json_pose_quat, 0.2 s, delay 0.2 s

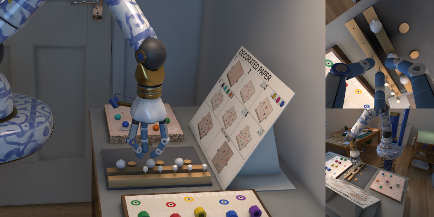R 460 -163 870, 0 0 -100, 86 51 0, 21, tips 0 -18 147, 16 9 147, -16 9 147. Base. Camera 254 -1365 1474, 18 91 -37, 98 -18 5
{"arm": {"position": [0.460, -0.163, 0.870], "rotation": [0.002, -0.497, -0.868, 0.000], "gripper": 0.021, "thumb": [0.000, -0.018, 0.147], "index": [0.016, 0.009, 0.147], "middle": [-0.016, 0.009, 0.147]}, "base": [0.000, 0.000, 0.000]}

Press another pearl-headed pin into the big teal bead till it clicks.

{"arm": {"position": [0.457, -0.184, 0.863], "rotation": [0.000, -0.497, -0.868, 0.001], "index": [0.016, 0.009, 0.146]}}
